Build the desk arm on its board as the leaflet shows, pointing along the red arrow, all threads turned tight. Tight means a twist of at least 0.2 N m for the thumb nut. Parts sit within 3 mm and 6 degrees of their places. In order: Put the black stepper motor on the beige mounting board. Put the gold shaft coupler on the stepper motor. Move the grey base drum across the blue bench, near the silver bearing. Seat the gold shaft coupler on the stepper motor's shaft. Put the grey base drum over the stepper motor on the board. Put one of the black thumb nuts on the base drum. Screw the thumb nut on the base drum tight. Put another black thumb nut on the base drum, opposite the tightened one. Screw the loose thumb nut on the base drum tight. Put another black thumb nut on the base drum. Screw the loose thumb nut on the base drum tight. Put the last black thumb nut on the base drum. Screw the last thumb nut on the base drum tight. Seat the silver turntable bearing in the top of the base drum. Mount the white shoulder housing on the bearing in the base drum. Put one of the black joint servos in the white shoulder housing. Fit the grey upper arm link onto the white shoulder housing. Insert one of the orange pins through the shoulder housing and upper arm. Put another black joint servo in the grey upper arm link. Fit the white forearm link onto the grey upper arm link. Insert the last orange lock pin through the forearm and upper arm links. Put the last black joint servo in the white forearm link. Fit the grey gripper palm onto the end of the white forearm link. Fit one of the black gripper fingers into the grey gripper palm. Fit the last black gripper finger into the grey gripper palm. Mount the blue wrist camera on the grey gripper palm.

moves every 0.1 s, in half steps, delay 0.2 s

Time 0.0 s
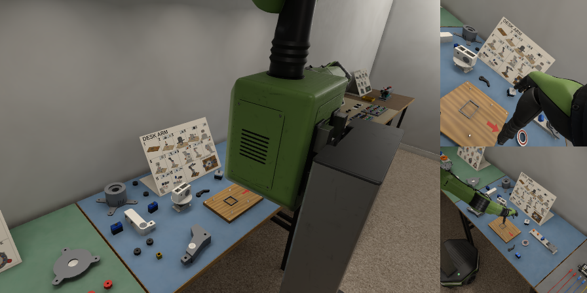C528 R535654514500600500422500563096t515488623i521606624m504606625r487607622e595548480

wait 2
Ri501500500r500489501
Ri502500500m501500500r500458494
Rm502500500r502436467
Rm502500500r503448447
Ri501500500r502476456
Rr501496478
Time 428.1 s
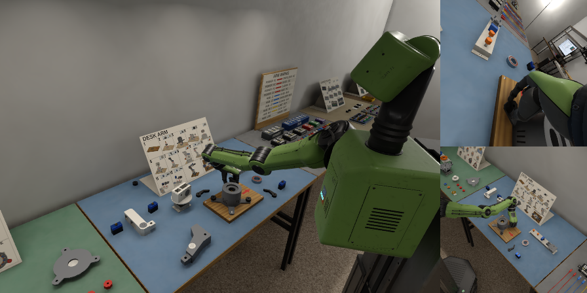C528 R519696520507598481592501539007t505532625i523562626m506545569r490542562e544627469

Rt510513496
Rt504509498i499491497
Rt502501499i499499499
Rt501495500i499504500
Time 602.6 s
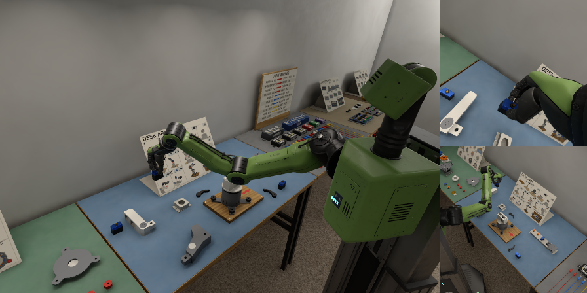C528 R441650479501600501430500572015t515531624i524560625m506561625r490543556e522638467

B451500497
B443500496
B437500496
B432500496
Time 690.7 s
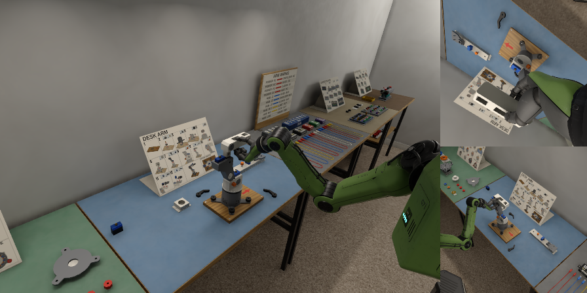C528 R520623492431501572502600501029t516524624i523568626m507568625r489543556e601645441

R500504500
R502506500
R500506500
R500506500
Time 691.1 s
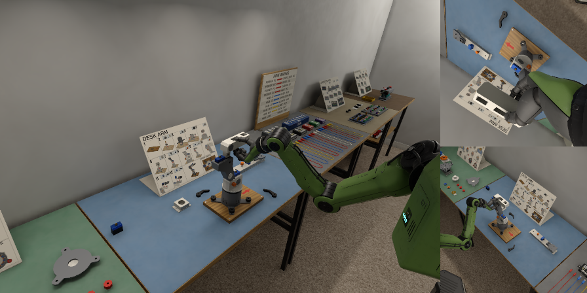C528 R520623492429501571503600502029t516524625i523568626m507568625r489543556e601645441

R500508500
R500508500
R500506500t503534487m499485494
R500508500
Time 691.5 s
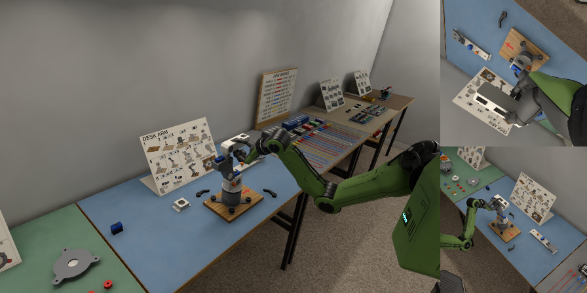C528 R520625492429501571503600502029t516524625i523568626m507568625r489543556e602646441

R500510498500500500500
R502510500
R502510500
R500510500
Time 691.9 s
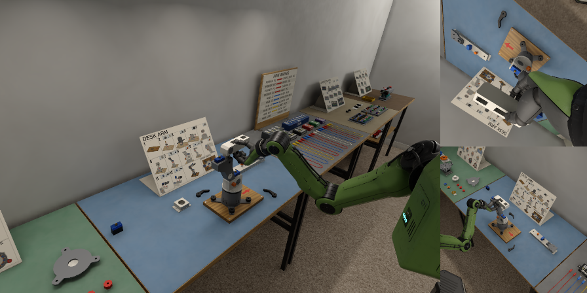C528 R520627493429501571503600502029t515524624i523568626m506568625r489543556e603647441

R500512500
R500510500
R500510500500500500500
R500510500
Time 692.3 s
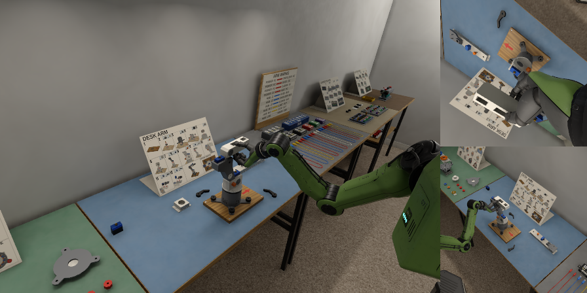C528 R520630493429501571503600502029t515524624i523568626m506568625r489543556e604648440

R500512500
R502510500
R502508500
hold
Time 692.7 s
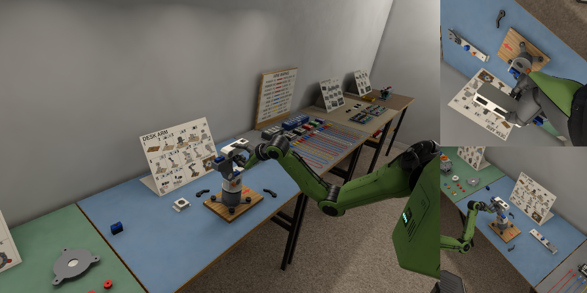C528 R520632493429501571503600502029t515524624i523568626m506568625r489543556e606648440

hold
hold
hold
hold
Rt501518496i499490498m500493498
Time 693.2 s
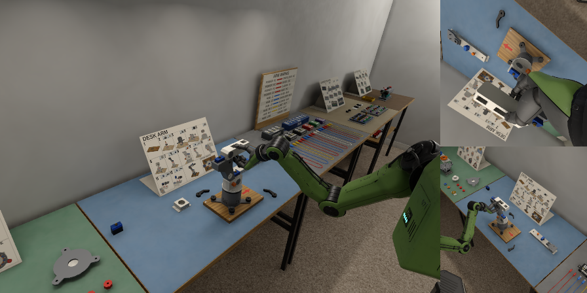C528 R520632493429500571503600502030t516523625i523568626m506568625r489543556e606649440

Rt501500500i500499500m500499500
Rt500499500i500502500m500501500
Rt500498500i500503500m500503500
Rt500498500i500504500m500504500
Rt500494499i500507500m500508500r500499502
Rt499491499i500509500m500509500r501498506
Rt499494499r501497507
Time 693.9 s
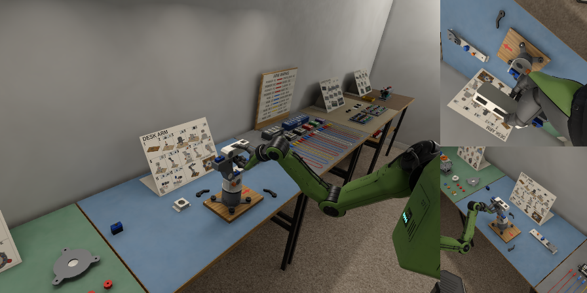C528 R520632493429501571503600502036t516519625i523571626m506571625r489543556e606649440

Rt499498500r501498506
Rt500501500r500499504
R507498492r500500503
R517498483t500501500
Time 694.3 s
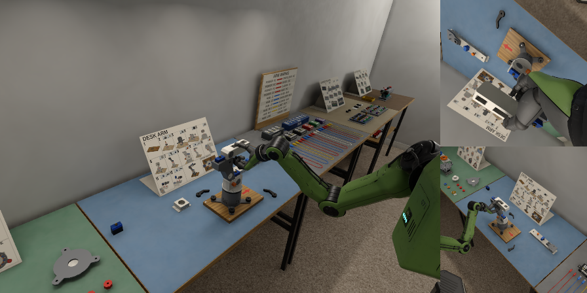C528 R520632493429501571503600502052t515512624i523579626m506579625r490540563e606649440

R526498476
R530498476498502502500
R529502484492510505500
R526506496483520513500
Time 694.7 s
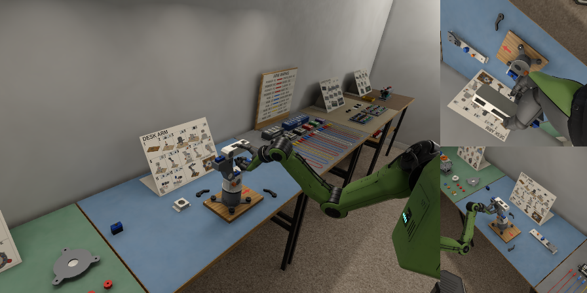C528 R522632491429501570503600502051t515513624i523580626m506580625r490540566e609650439

R526510508475532520500
R525512514470540526500
R527514518468544530500
R525516518466548532500
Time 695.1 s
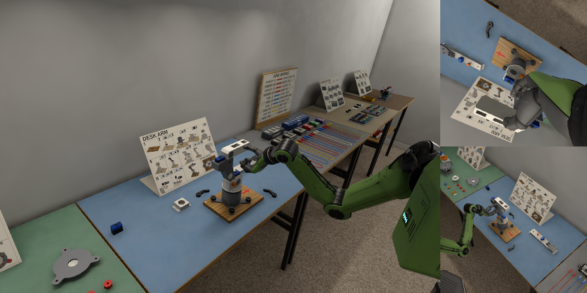C528 R529633489439503579494599491051t515514624i523580626m506580625r490540566e611651439

R525516516466550532500
R525516514468550532500
R525516514470550532500
R523516512470550532500
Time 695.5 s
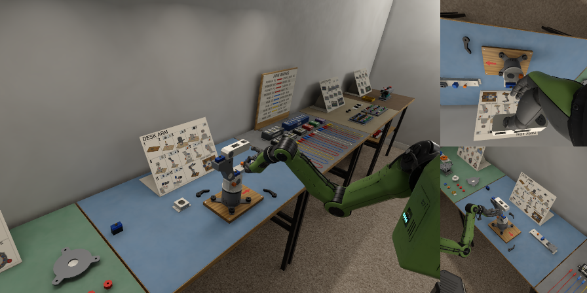C528 R535636493462511592471593477051t515514624i523580626m506580625r490540566e612650442

R521514509472550532500
R520516507472550532500
R518514507474552534500
R518514507474552534500
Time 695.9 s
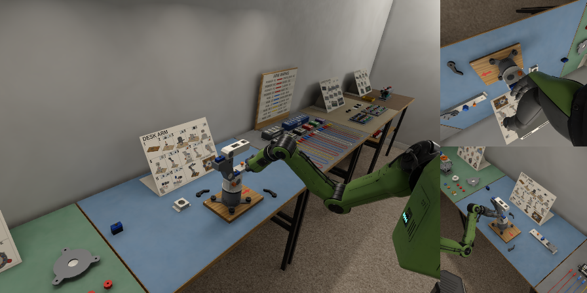C528 R542641496495529596439575474051t515514624i523580626m506580625r490540566e613648444

R516512505476552534500
R516512505476552534500
R514510505478552535500
R512510505478552535500
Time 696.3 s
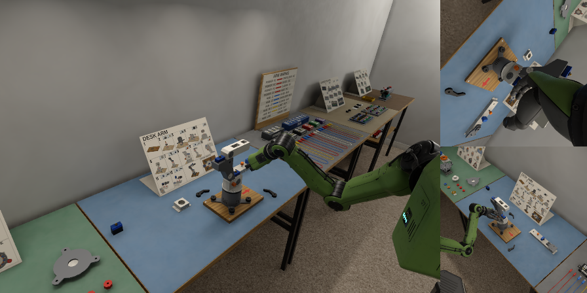C528 R546644497519548586416553490051t515514624i523580626m506580625r490540566e613647446

R510510503480554535500
R510508505480554535500
R508506507482554535500
R506506506482554535500
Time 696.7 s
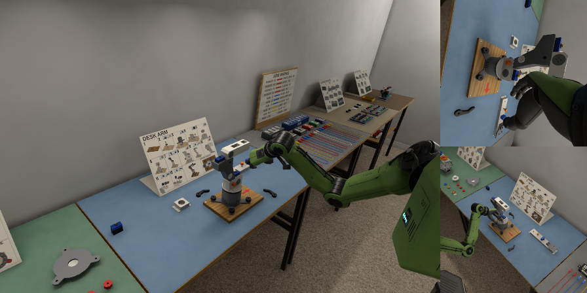C528 R550647497534566566407532517051t515514624i523580626m506580625r490540566e613645448

R506504506484552533500
R503502508486552533500
R503500508488552533500
R503502510488552533500
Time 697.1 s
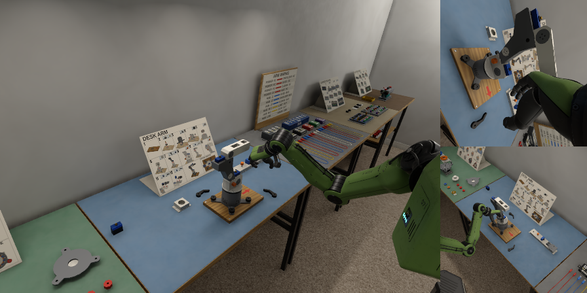C528 R551649497538582543414514549051t515514624i523580626m506580625r490540566e614643451

R503500510490550533500
R501500512490550531500
R501498512490548529500
R501498514492546530500
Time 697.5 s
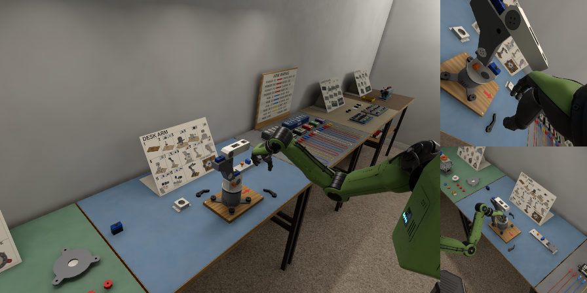C528 R551650499529593523435501576051t515514624i523580626m506580625r490540566e614641453

R503496514494544528500
R503496514494542526500
R501496510497532520500
R502498506499516512500
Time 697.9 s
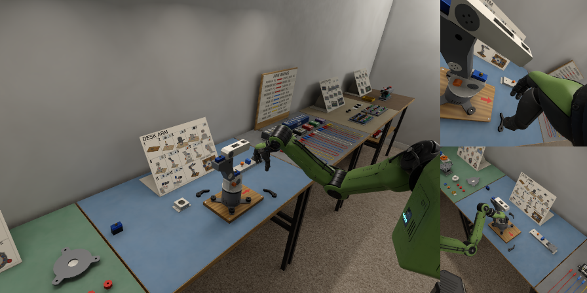C528 R551650501516598511461496592051t515514624i523580626m506580625r490540566e615640454

hold
R500500500500500500500
hold
hold
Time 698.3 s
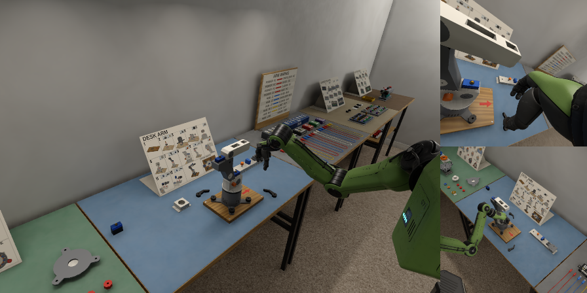C528 R551649502505600507479494598051t515514624i523580626m506580625r490540566e615639455

B503500498
B512500492
B525500481
R496502502 B539499466
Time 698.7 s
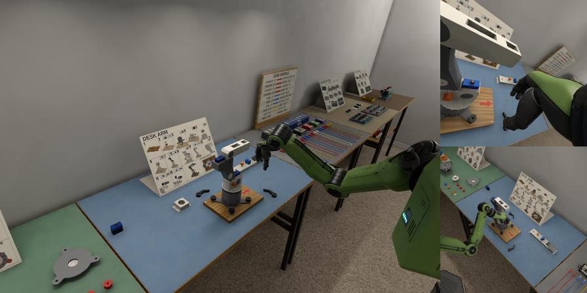C528 R551649502506600507479494598051t515514624i523580626m506580625r490540566e615639455

B550497453
B558496447
R502502502 B564495445
B567495445
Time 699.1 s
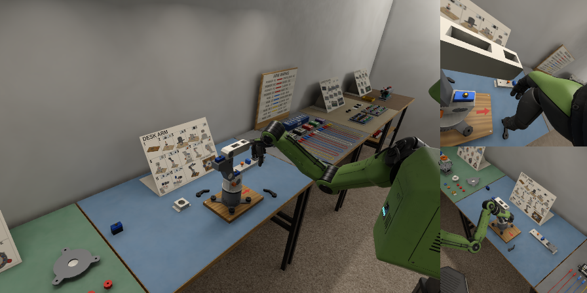C528 R546649512506600507484494599051t515514624i523580626m506580625r490540566e608639461

B567495447
B563495451
B556496458
B547496467
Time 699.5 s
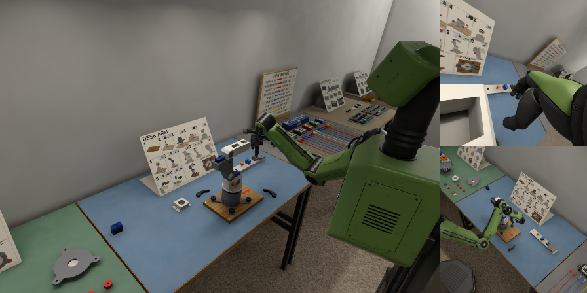C528 R546649531507600506497494600051t515514624i523580626m506580625r490540566e600639475

B535497476
B521497486
R500496496
hold
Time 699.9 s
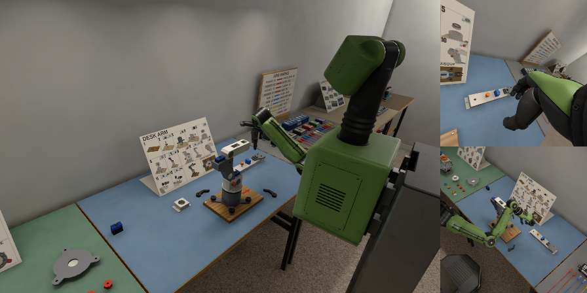C528 R549650550508600505510494599051t515514624i523580626m506580625r490540566e596639486

hold
hold
hold
hold
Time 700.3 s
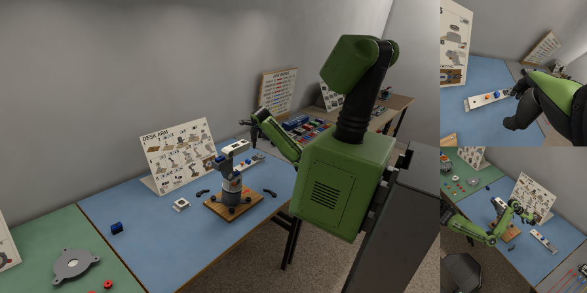C528 R547649551508600505510494599051t515514624i523580626m506580625r490540566e594639487

hold
hold
hold
hold
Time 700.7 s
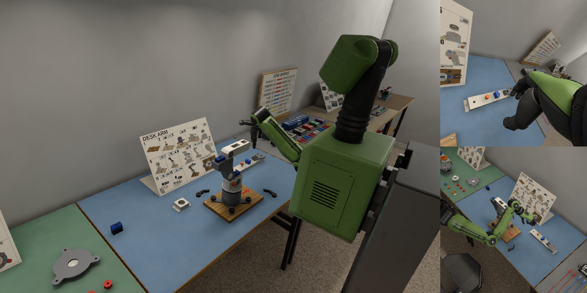C528 R548649551508600505510494599051t515514624i523580626m506580625r490540566e594639487

B500500500
R500506500
R500516500e500516500
R500522498e500526500
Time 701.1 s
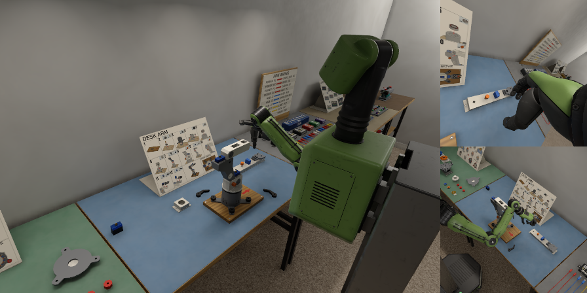C528 R548649551508600505510494599051t515514624i523580626m506580625r490540566e594639487

R500518500e498522502
hold
hold
hold
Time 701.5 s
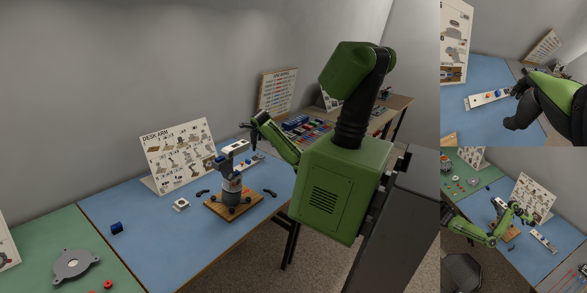C528 R548653551508600505510494599051t515514624i523580626m506580625r490540566e594643487

hold
hold
R490518523498500502500t500505500i500495499m500495500
R481536549498498504500
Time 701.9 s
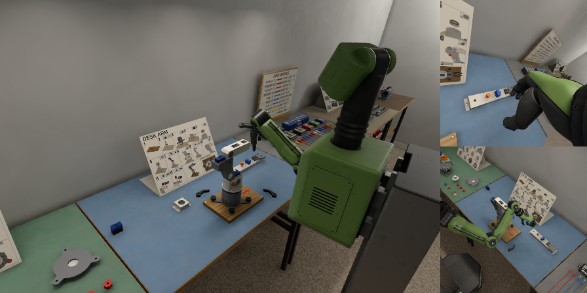C528 R548653551508600505510494599051t515514624i523580626m506580625r490540566e594643487

R473554568498496506500t500505500i500495500m500495500
R473564574498496506500t500504500i500496500m500496500
R475572570498496506500t500502500i500499500m500499500
R478574563497496508500t501512498i500494499m500494498r500500498
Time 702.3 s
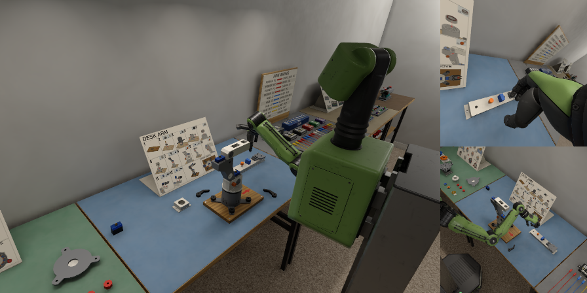C528 R544661562505600503509497600041t515518624i523575625m506574625r490540566e590642488

R479570549498496506500t500502500i500499500m500499500r499500500
R484558535498496506500t501511498i500494499m500494499r500500499
R491534519t499495501i500502501m500502501r500500501
hold
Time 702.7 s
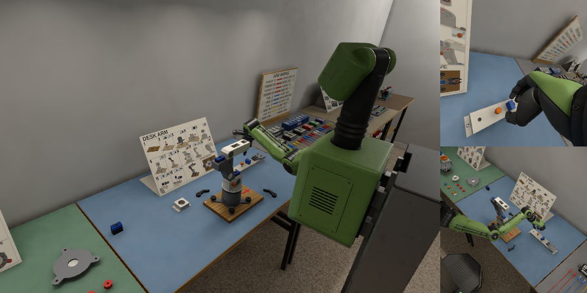C528 R540674572502600500507500600029t516526623i523570625m506570624r490540565e582639490

R500500502r500500501
hold
hold
hold
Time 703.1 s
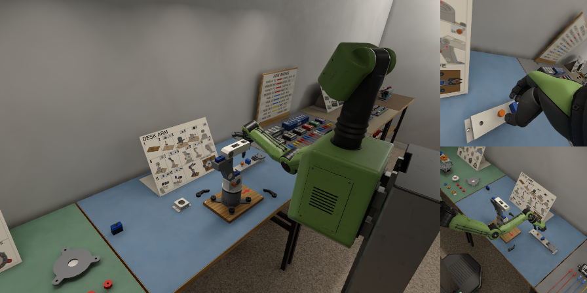C528 R539678575500600500506500600035t515522624i523572626m506572625r490540566e580638490

hold
R502522500502498500500
R502546500502494500500
R500560500500494500500
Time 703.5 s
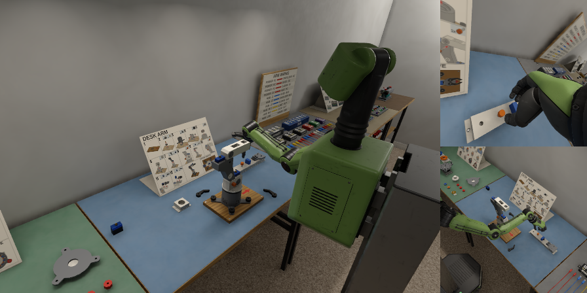C528 R539679575500600500505500600036t515521624i523572626m506572625r490540566e580638490

R500556500500494500500
R500544498500494500500
R500532498
R500516498
